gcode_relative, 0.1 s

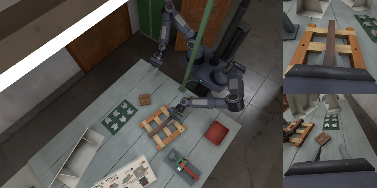R 506 -245 181, 79 21 -57, 26 -97 0, 60. L 656 148 57, 78 -1 -63, -1 -100 0, 30. Base. Camera 953 365 1251, -21 -41 -89, -80 60 -8

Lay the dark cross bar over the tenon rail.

T2 G91 G1 X-0.1 Y0.0 Z-2.0 A0.0 B0.0 C0.0 S0.1
